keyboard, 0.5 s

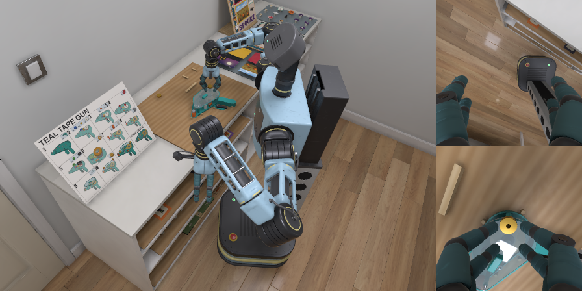R 15 991 1283, 0 100 0, 100 0 -1, 29, tips 18 -23 131, 19 23 131, -19 22 131, -19 -22 131. L 1 789 553, 0 100 0, 4 0 100, 112, tips 19 66 131, 19 -66 131, -19 -66 131, -19 66 131. Base. Camera 1064, 4 75 66, 100 -6 0

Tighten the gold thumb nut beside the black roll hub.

R> d14 w13 q60 x1
